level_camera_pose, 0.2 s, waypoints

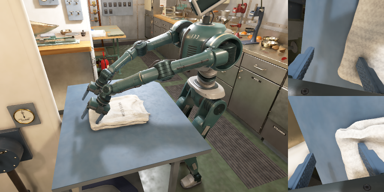R -349 618 951, -58 80 -17, 77 60 23, 76. L -298 617 764, -57 80 -17, 76 60 24, 76. Base. Camera 1490, 0 52 85, 100 0 0
R413655488442580483577560523076 L426654441443580483576560524076 B500500500

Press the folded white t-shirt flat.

R411654487441579483575562522076 L425654441441579482575562523076
